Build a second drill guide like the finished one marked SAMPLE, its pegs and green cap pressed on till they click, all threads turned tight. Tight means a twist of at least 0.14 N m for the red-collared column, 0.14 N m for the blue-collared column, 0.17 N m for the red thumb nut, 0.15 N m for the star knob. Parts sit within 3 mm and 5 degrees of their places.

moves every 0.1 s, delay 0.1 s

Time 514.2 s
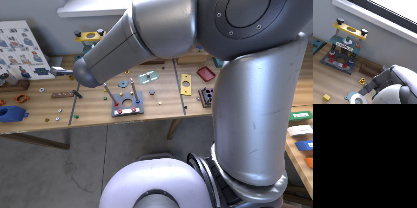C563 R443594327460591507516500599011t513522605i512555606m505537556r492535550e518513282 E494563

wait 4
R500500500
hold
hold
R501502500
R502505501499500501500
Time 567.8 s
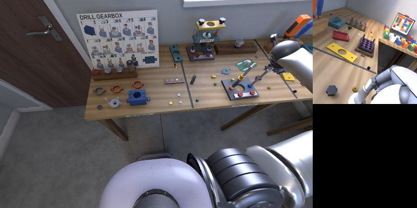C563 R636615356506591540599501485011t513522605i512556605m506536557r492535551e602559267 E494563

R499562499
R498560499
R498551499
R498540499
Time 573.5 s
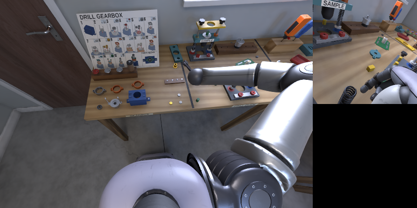C563 R554639361486592538593500536021t513516605i513563605m506536562r492533556e583556294 E494563

R495519507
R497509503
hold
R499500500
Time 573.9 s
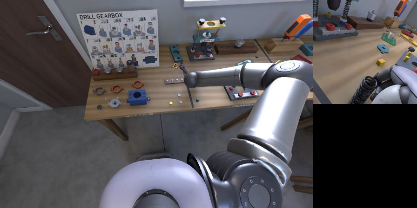C563 R552647364486591538593500536022t513515605i512564605m506536563r492533556e579560299 E494563

hold
hold
Rt500505500i500495500
Rt500506500
Ri500495500
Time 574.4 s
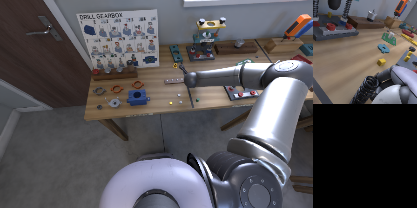C563 R552647364485591538593500536021t513516605i512563605m506536563r492533556e579560299 E494563

Rt500505500i500494500
Rt500505500i500494500
Rt500505500i501494500
Rt500505500i501494500
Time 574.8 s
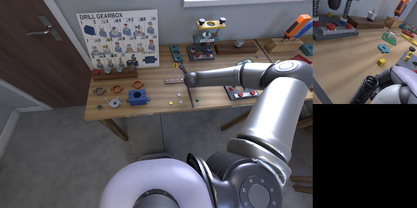C563 R552647364485591538593500536011t513523605i512556606m506536563r492533556e579560299 E494563

Rt500502499i500498499
Rt500506498i500494498m500500498r500500498
Rm500500497
R499497499t500507498i501494498r500500497
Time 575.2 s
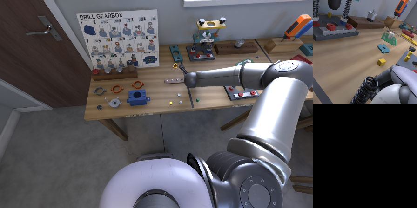C563 R552647364485591538593500536008t513524605i513553606m506536563r492533556e579560299 E494563

R499485499500501500500m500500497
R500470499501502500500m500500497r500500498
R504450499501504500500i501494499r500500498
R509436498500506500500
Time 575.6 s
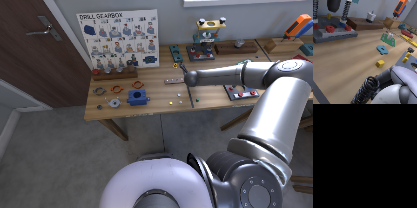C563 R552644364486591538593500536007t513525604i513553605m506537559r492534552e580558298 E494563

R518428497500507500500t501505499m500500498r500501498
R527426496500509500500e525479467
R538431494500510500500
R548438493500512500500
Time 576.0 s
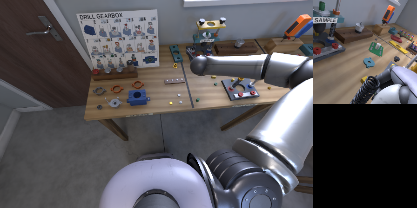C563 R557623364488591539596500529007t513525604i513553606m506537556r492534550e586550290 E494563

R558448492500512500500
R564456492500513500500
R569463492500513500500
R572468492500513500500
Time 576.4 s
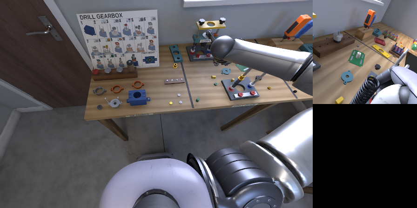C563 R575605362493591541599500516007t513525604i513553606m506537556r492535550e594549278 E494563

R573470492500513500500
R574472491500513499500
R575472491500513499500
R575473491500512499500
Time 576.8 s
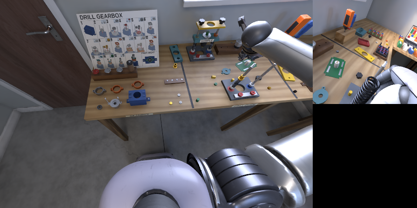C563 R598595360499591541600501502007t513525604i513553606m506537556r492535550e600553270 E494563

R574475491500511500500
R571479491500510500500
R562487492500508500500
R549496494500506499500
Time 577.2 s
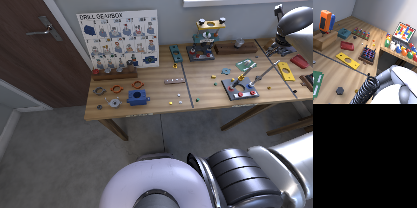C563 R622587357503591541599501490007t513525604i513553606m506537556r492535550e601555266 E494563

R532508496
R517517498
R507517499
hold
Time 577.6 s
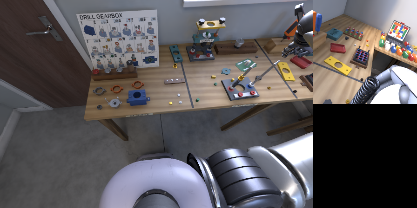C563 R635588356506591540599500485007t513525604i513553606m506537556r492535550e602556266 E494563

hold
hold
hold
R498500499500500501500
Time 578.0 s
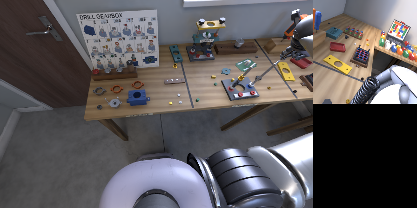C563 R636591356506591540599500485007t513525604i513553606m506537556r492535550e602557266 E494563

R498501500499500502500
R498502500
R499502500499500502500
R499502500499500502500
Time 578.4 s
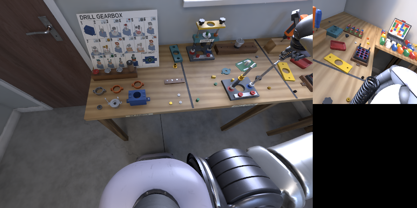C563 R636592356505592540599502485007t513525604i513553606m506537556r492535550e602557266 E494563

R499503500499500502500
R499506500
R498509500499500501500
R499514500
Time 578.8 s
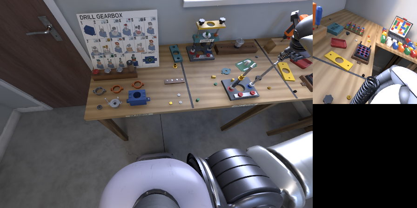C563 R636594356503592539599503485007t513525604i513553606m506537556r492535550e601556267 E494563

R499520500
R499527499
R499533499
R499542499
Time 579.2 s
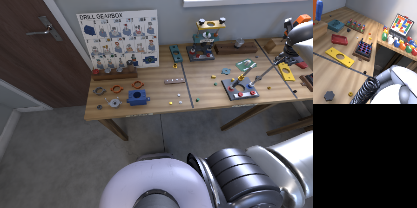C563 R636600356503592538599504484007t513525604i513553606m506537556r492535550e602557267 E494563

R499550500
R499556499
R499559499t502506499r500501499
R499558499
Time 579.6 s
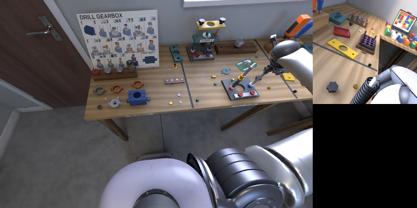C563 R636616356503592538599503484007t513525604i513553605m506537556r492535550e601560268 E494563

R499556499
R498547499
R499536499
R498522499
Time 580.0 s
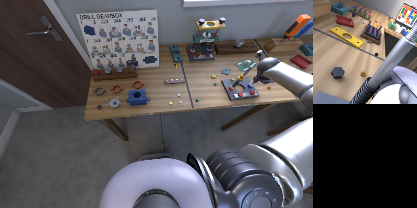C563 R636634356503592538599503484007t514525605i513553605m506537556r492536549e599562274 E494563

hold
hold
R499500499
hold
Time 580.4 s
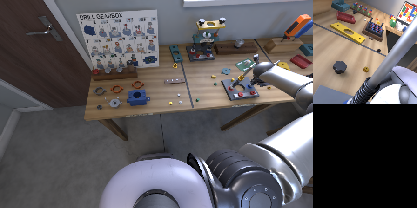C563 R636638356503592538599504484007t515525605i513553605m506537556r492536549e598563276 E494563

hold
Rt499503499i500497499
Rt499500500i500500501
Rt500498500i500502500
Rt500497500i500503500
Rt501496500i500504499
Rt500493500i500508500m500500502r500499502
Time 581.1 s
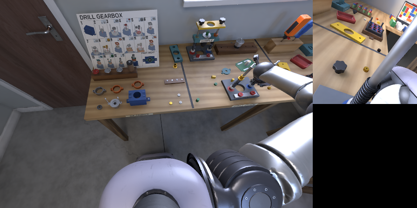C563 R636638356503592538599504484009t514523605i513554606m506536556r492536549e598563276 E494563

Rt499493500i500508500m500501503r500499504
Rm500500505r500499504
R499499500r500499504
Rt499499500m499500503
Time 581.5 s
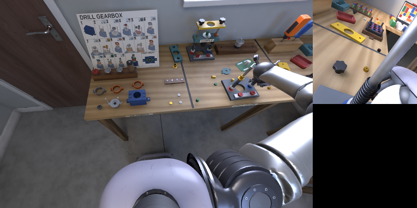C563 R636638356503592538599504484021t514516605i513563606m506537559r492534552e598563276 E494563

hold
Rr500500501
R499493494m500500501
R499483486
